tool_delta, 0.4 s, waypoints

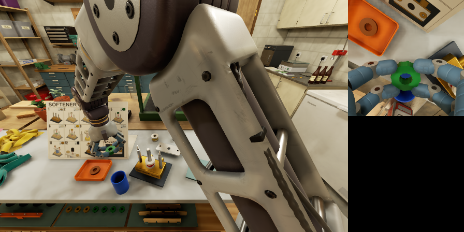R -265 410 369, -1 100 1, 83 0 55, 19, tips 18 -18 130, 18 17 131, -18 14 131, -18 -16 132. Camera 551, 0 54 84, 100 0 0

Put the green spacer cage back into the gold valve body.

R435604463500500444485t500503499i500494497m500494497r500508496
